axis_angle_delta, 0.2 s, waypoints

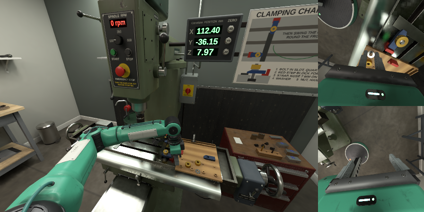R 392 -423 380, 0 0 -100, 0 -100 0, 110. L 551 204 48, 3 -15 -99, 86 50 -4, 22. Base. Head 32 24. Camera 133 49 552, 77 49 -41, 53 -85 0

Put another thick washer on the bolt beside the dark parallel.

right position: 0.0 -0.1 0.0
left position: -0.8 1.1 0.7; rotation: 0.98 0.21 0.05 7.3; gripper: 0.0
base: 0.0 0.0 0.0
